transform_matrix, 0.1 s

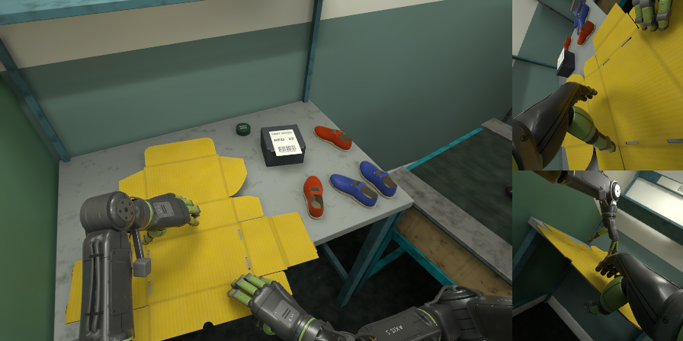R 377 102 1, 59 28 -76, 70 30 65, 65, tips 15 7 125, 21 87 125, 4 87 125, -12 88 122, -27 88 110. L 591 188 60, 36 9 -93, -8 99 7, 96, tips 15 12 123, 21 -106 124, 4 -106 125, -13 -107 122, -28 -104 102. Base. Camera 150 196 657, 63 -33 -71, -46 -89 1
right matrix: -0.412 0.698 0.586 0.377 0.911 0.302 0.282 0.102 0.020 0.650 -0.760 0.001; gripper: 0.065; thumb: 0.015 0.007 0.125; index: 0.021 0.087 0.125; middle: 0.004 0.087 0.125; ring: -0.012 0.088 0.122; little: -0.027 0.088 0.110
left matrix: -0.929 -0.078 0.361 0.591 -0.047 0.994 0.094 0.188 -0.367 0.071 -0.928 0.060; gripper: 0.096; thumb: 0.015 0.012 0.123; index: 0.021 -0.106 0.124; middle: 0.004 -0.106 0.125; ring: -0.013 -0.107 0.122; little: -0.028 -0.104 0.102
base: 0.000 0.000 0.000

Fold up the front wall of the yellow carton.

right matrix: -0.412 0.699 0.585 0.377 0.911 0.301 0.281 0.102 0.020 0.649 -0.761 0.001; middle: 0.004 0.086 0.125; little: -0.027 0.089 0.109
left matrix: -0.905 -0.029 0.424 0.586 -0.016 0.999 0.034 0.185 -0.425 0.024 -0.905 0.056; thumb: 0.015 0.013 0.123; index: 0.022 -0.106 0.124; middle: 0.004 -0.107 0.125
